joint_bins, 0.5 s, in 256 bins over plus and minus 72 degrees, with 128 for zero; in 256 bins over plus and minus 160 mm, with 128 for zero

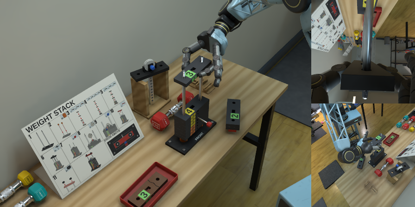R joints 1 42 -8 88 58 96 130, 710 159 335, -34 85 -41, -93 -37 -1, 47, tips 0 -35 175, 30 95 177, 0 36 177, -30 107 171. Torso joints 530. Camera -248 825 1186, 67 -35 -66, -49 -87 -4

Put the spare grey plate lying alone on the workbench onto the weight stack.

124 131 125 132 122 114 124 55 128 128 128 128 128 128 128 128 128 128 128 128 128
